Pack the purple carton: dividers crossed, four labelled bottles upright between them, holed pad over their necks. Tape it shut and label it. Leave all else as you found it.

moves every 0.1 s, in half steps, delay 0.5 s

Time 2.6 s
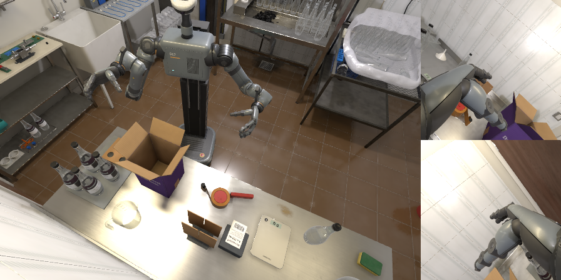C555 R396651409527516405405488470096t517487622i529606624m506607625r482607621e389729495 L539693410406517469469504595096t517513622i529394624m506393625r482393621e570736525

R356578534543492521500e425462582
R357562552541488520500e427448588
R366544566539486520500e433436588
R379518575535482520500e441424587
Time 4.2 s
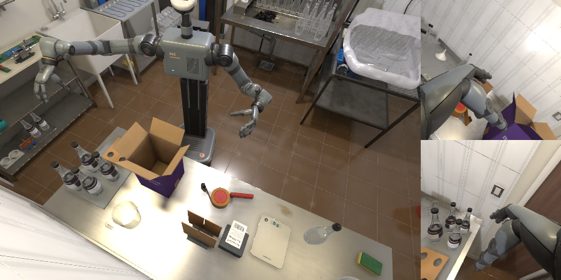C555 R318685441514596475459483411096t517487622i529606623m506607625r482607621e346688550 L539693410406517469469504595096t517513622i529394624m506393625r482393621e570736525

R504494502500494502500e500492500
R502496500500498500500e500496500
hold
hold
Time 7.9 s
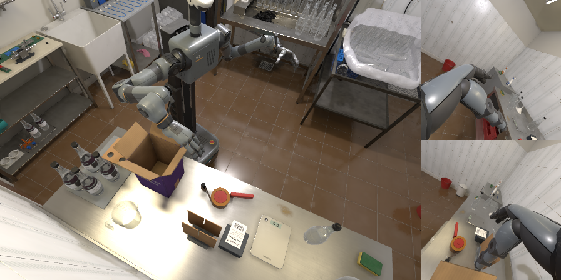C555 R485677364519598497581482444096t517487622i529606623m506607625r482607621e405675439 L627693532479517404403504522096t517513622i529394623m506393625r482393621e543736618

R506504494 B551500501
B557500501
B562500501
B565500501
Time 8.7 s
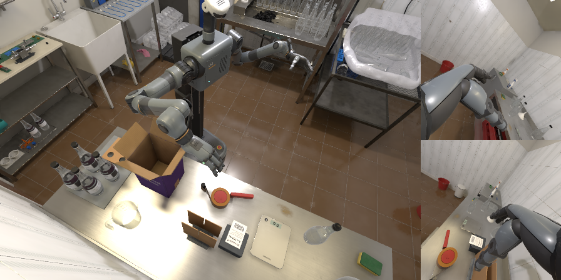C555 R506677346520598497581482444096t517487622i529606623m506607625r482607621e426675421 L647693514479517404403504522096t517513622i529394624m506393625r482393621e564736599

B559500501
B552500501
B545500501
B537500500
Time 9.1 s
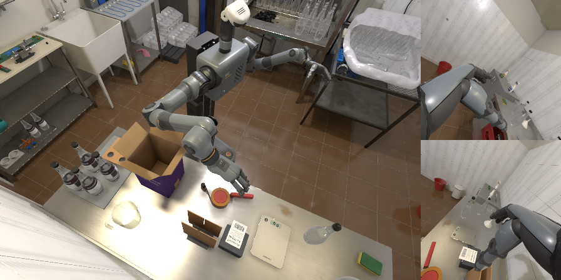C555 R529677326519598497581482444096t517487622i529606623m506607625r482607621e448675401 L670693495479517404402504522096t517513622i529394624m506393625r482393621e586736580

B528500500
B518500500
B508500500
B502500497
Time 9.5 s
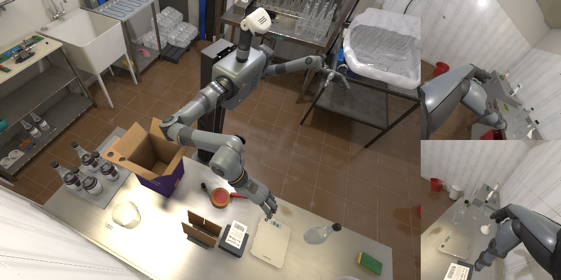C555 R549678309519598497581482444096t517487622i529606623m506607625r482607621e468675384 L690693478479517404402504522096t517513622i529394624m506393625r482393621e605736564

B501500490
B503500481
B505500472
R500504494 L502502492 B506500465
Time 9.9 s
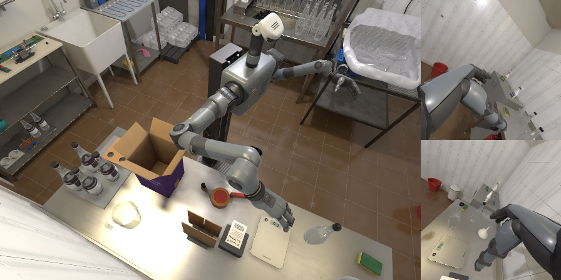C555 R559678300519598497581482445096t517487622i529606623m506607625r482607621e478675376 L700693469479517404402504522096t517513622i529394624m506393625r482393621e615736555

B507500458
B509500451
R496498504 B510500445
B510500439
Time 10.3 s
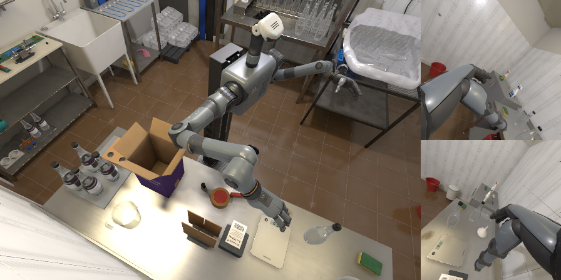C555 R554677301519598496580482443096t517487622i529606623m506607625r482607621e476675377 L699693466477517404403504524096t517513622i529394624m506393625r482393621e618736553

L500500496 B511499433
R498502498 B513499428
B514499424
R498500500 B513499423
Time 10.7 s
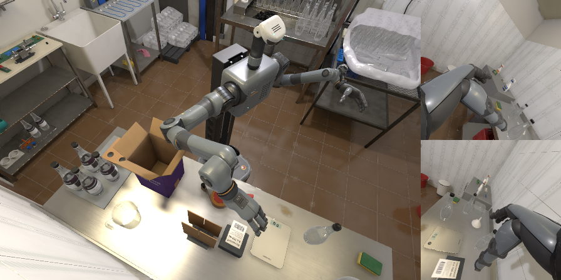C555 R534678298519598494572482433096t517487622i529606623m506607625r482607621e466675384 L698693445465517408407504536096t517513622i529394624m506393625r482393621e628736541

B514499420
B514499418
B514499416
B514499416
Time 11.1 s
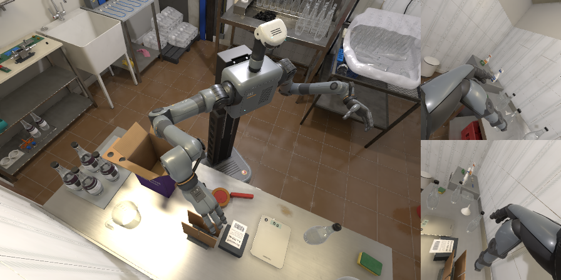C555 R501677301517598490557482420096t517487622i529606623m506607625r482607621e451675399 L691693412448517416416504554096t517513622i529394623m506393625r482393621e641736521

R498500500 L498500500 B515499417
B515499419
B514499422
B513499426
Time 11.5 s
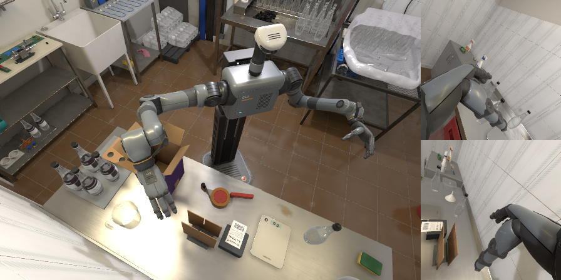C555 R462677314514598487537482409096t517487622i529606623m506607625r482607621e437676420 L673693375429517431431504572096t517513622i529394623m506393625r482393621e651736493

B512499430
B511499435
R502500500 L502500502 B510499440
B510499446
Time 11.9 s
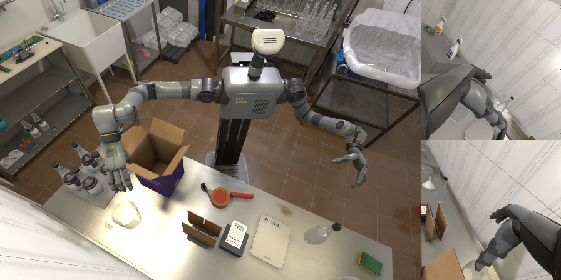C555 R427677335511598483513482402096t517487622i529606623m506607625r482607621e429676445 L646693343414517451451504587096t517513622i529394624m506393625r482393621e654736462

B509499453
L502500500 B507499461
B505499468
R502498500 L504498502 B504499476
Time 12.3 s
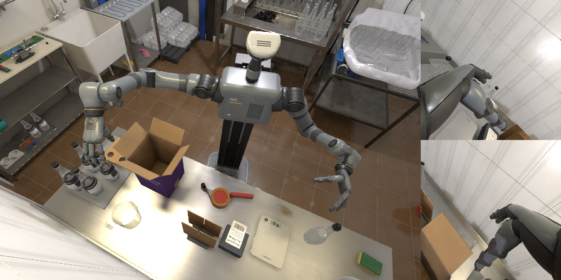C555 R401677361507598481492482402096t517487622i529606623m506607625r482607621e427676468 L617693321406517471471504596096t517513622i529394623m506393625r482393621e651736436

B503499483
R502498496 L504500500 B502499491
R502500496
hold
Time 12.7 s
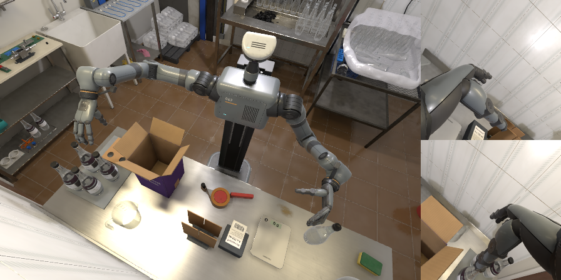C555 R387678381504598481477482404096t517487622i529606623m506607625r482607621e429676483 L595693310403517485485504599096t517513622i529394623m506393625r482393621e645736419

hold
hold
hold
hold
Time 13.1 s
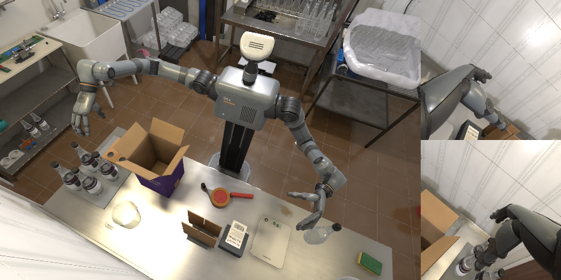C555 R383677389503598480472482406096t517487622i529606623m506607625r482607621e430675489 L587693307402517490491504600096t517513622i529394623m506393625r482393621e643736413

B500500500
L496498498
L486496493500502502500
L473492488500504506500e501498482
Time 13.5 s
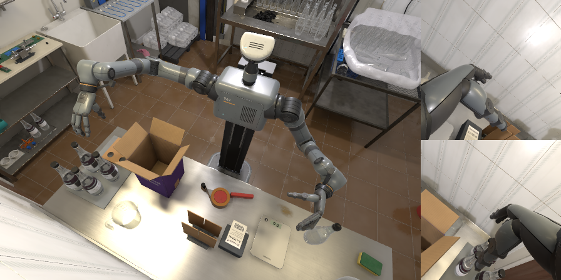C555 R383677389503598480472482406096t517487622i529606623m506607625r482607621e430675489 L587693307402517490491504599096t517513622i529394623m506393625r482393621e643736413

L457488481500504508500e502494472
L443484477499506510500e500492462
L429480476501508512500e501490452
L417480475501510514500e499486446
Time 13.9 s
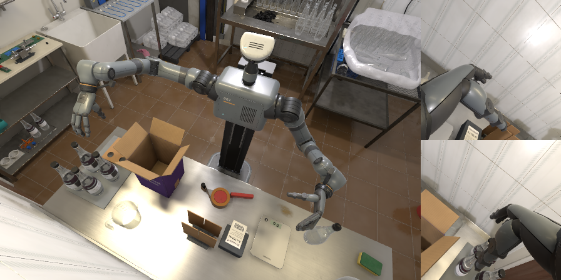C555 R383677389503598480472482406096t517487622i529606623m506607625r482607621e430675489 L586693306402517490491504600096t517513622i529394623m506393625r482393621e643736412

L407478477499510514500e498482440
L399478480499512512500e498476434
L391480486501514512500e496470430
L388484489501514512500e494464430
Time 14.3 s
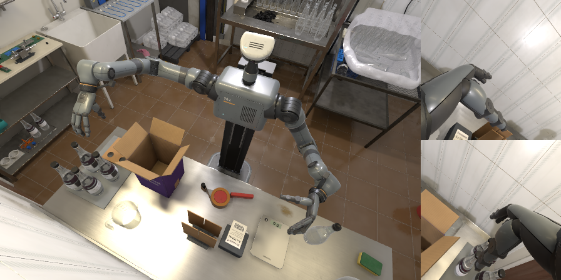C555 R383677389503598480472482406096t517487622i529606623m506607625r482607621e430675489 L576690303401510495495504600096t517513622i529394623m506393625r482393621e643735406

L390488496499514510500e494458430
L394494502500514506500e496452432
L401502506498514504500e496446434
L415510509498514504500e496442440
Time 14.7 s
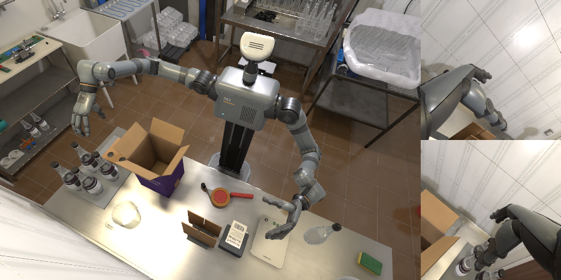C555 R383677389503598480472482406096t517487622i529606623m506607625r482607621e430675489 L555685298400501504504503600096t517513622i529394623m506393625r482393621e642731393

L429518510498516502500e497438446
L446524507498516500500e499436452
L462528504496514498500
L480528501496512496500e502432466
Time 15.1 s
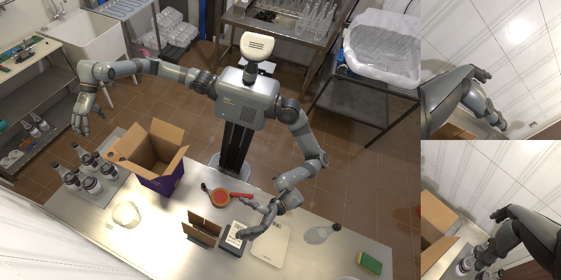C555 R383677389503598480472482406096t517487622i529606623m506607625r482607621e430675489 L531682298401494515515504599096t517513622i529394623m506393625r482393621e641721377

L496528498498512494500e504434474
L508530494498512494500e503438480
L521528491498510494500e505442486
L531524490498510492500e508442492
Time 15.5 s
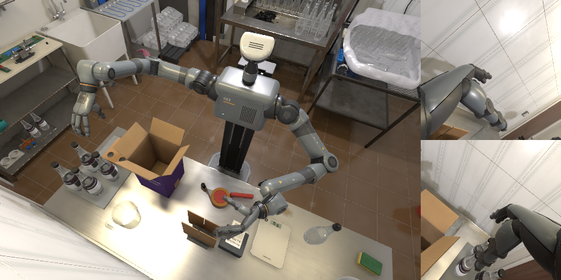C555 R383678389503598480472482406096t517487622i529606623m506607625r482607621e430675489 L517687300404494527526506596096t517513622i529394623m506393625r482393621e640708365

L537520488500510492500e510444497
L539516488500508494500e508452498
L539512488502506494500
L535510490502504494500
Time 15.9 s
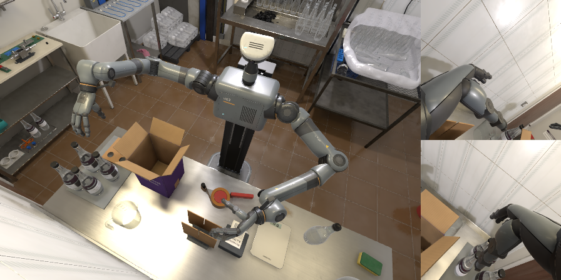C555 R383677389503598480472482406096t517487622i529606623m506607625r482607621e430675489 L516693299406498535535507594096t517513622i529394623m506393625r482393621e641694359

L528508494500504494500
L522506495
L514502497
L506502498502500498500e500490498
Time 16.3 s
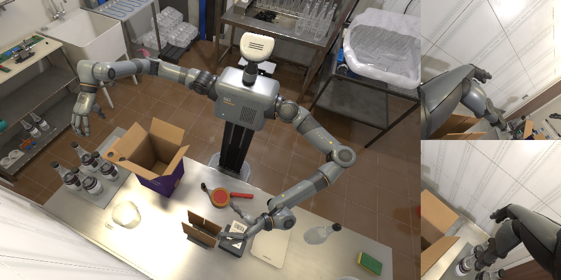C555 R383678389503598480472482406096t517487622i529606623m506607625r482607621e430675488 L525697297409503541541505591096t517513622i529394623m506393625r482393621e643682358

Le498490496
L500498502500500500500
hold
L500500500t500499500i500501500m500501500r500501500
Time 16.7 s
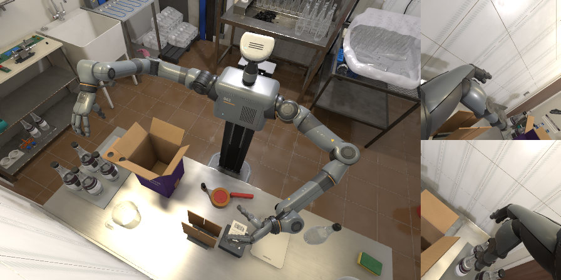C555 R383677389503598480472482406096t517487622i529606623m506607625r482607621e430675488 L531699295410505543543503590096t517513622i529394623m506393625r482393621e644678358

L498512496t500494502i499506501m500507500r501507500
L494528492t500489502i499511501m500512500r501512500
L491550485t500486501i499515501m500512500r501512500
L489572477t500487500i499513500m500512500r501512500
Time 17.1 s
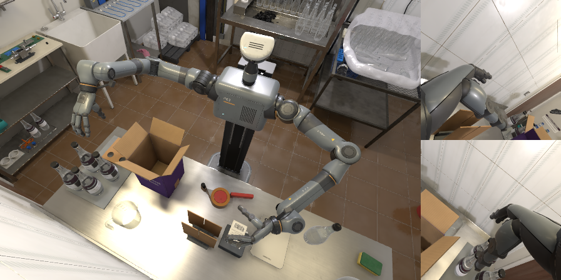C555 R383678389503598480472482406096t517487622i529606623m506607625r482607621e430675489 L531699295410506543543502590096t517513622i529394623m506393625r482393621e644676359

L488590473t500490499i499512500m500512500r501512500
L488596471t500490500i499511500m500512500r501512500
L488598471t500487500i499512500m500512500r501512500
L488598471t500486500i499512500m500512500r501512500
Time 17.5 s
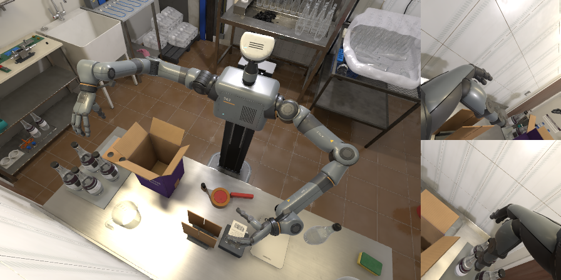C555 R383677389503598480472482406096t517487622i529606623m506607625r482607621e430675489 L530703294410506543543502590086t517505624i528403625m506402625r483402621e643678358

L487600475i499511500m500512500r501512500
L489598479t500491500i500505500m500505500r500505500
L491596485t500498500i500504500m500505500r500505500
L495592490t500498500m500503500
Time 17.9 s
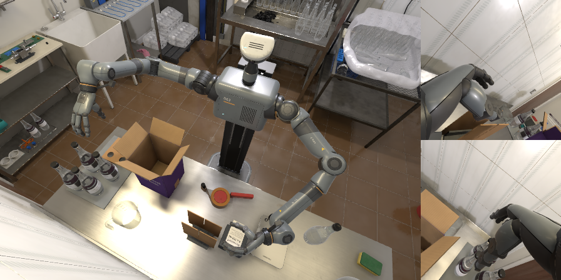C555 R383677389503598480472482406096t517487622i529606623m506607625r482607621e430675489 L527722288410506543543502590058t517491624i527418625m506416625r484416621e635689353

L498574494t500501500m500501500
L500548496t500493499i500505499m500502499
L500524498t500498500i500500499m500501500
Lt500495499i500502499m500502499
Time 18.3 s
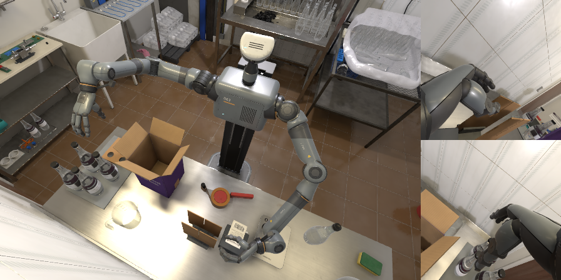C555 R383677389503598480472482406096t517487622i529606623m506607625r482607621e430675489 L525744283410506543543502590033t517478624i526429625m506428625r485428621e622702351

Lt500501500i500498500m500501500
L502500500
Li500498501m500500501
hold
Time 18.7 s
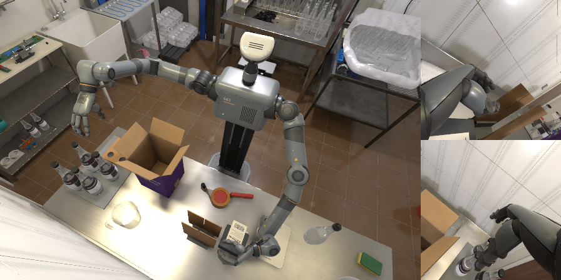C555 R383678389503598481472482406096t517487622i529606623m506607625r482607621e430675489 L524758282410506543543502590027t517476623i525433624m506430624r485430621e608712352

L496498502
L483494509
L469492518
L459494524
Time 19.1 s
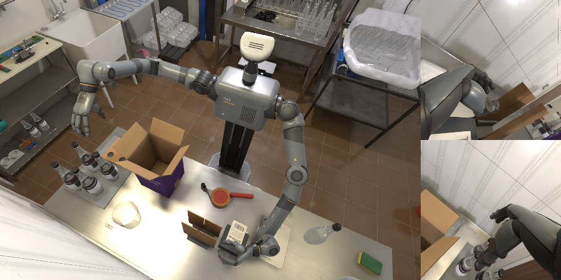C555 R383677389503598480472482406096t517487622i529606623m506607625r482607621e430675489 L524759282410506543543502590027t517475623i525432624m506431624r485430621e608713353

L452498525500498500500
L450502525e492500500
L453502523e488500497
L459500520
L469502514
